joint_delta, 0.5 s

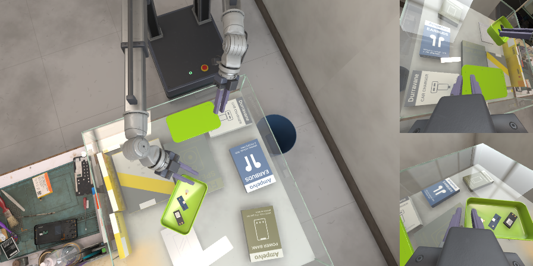R joints 17 187 187 42 -71 -71, 908 -276 58, 50 51 -70, 72 -69 0, 23. L joints -18 73 89 15 -51 24, 712 -100 46, 54 -39 -75, 4 -88 48, 18. Torso joints 651. Camera 998 -280 1013, -23 8 -97, 36 93 0

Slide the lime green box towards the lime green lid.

R483506506415479546500
